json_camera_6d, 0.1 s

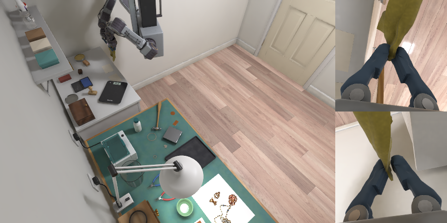R -536 -620 1718, -5 52 85, -83 45 -32, 1. L -463 -532 1652, -11 44 89, 83 -45 33, 2. Base. Camera 1182, -1 -59 -81
{"right": {"position": [-0.536, -0.620, 1.718], "rotation": [0.557, 0.721, -0.413, -0.829, 0.455, -0.324], "gripper": 0.001}, "left": {"position": [-0.463, -0.532, 1.652], "rotation": [-0.551, -0.772, 0.317, 0.827, -0.455, 0.331], "gripper": 0.002}, "base": [0.000, 0.000, 0.000]}

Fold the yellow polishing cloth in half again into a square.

{"right": {"position": [-0.536, -0.620, 1.719], "rotation": [0.557, 0.721, -0.413, -0.829, 0.455, -0.324], "gripper": 0.000}, "left": {"position": [-0.463, -0.531, 1.653], "rotation": [-0.551, -0.772, 0.317, 0.827, -0.455, 0.331], "gripper": 0.005}, "base": [0.000, 0.000, 0.000]}
